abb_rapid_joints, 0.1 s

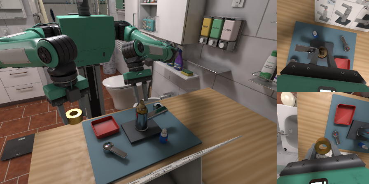R joints 91 30 -81 68 -93 99 -158, 731 -223 218, -1 0 -100, -28 96 0, 49. L joints 75 21 -69 92 -127 93 59, 697 48 181, 43 -3 -90, -7 -100 0, 28. Torso joints 684. Base. Camera 1172 -239 531, -76 43 -49, 49 87 1
T_ROB_R: MoveAbsJ [90.7,30.0,-80.6,68.4,-93.1,99.3,-158.0], vmax, fine, tool0;
T_ROB_R: g_MoveTo 49.1;
T_ROB_L: MoveAbsJ [75.3,20.7,-68.6,91.5,-126.5,93.1,58.7], vmax, fine, tool0;
T_ROB_L: g_MoveTo 28.1;
Set_torso [684.3];
Set_base [0.0,0.0,0.0];

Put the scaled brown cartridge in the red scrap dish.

T_ROB_R: g_MoveTo 39.2;
T_ROB_L: MoveAbsJ [75.0,20.6,-68.8,91.1,-126.9,92.8,58.9], vmax, fine, tool0;
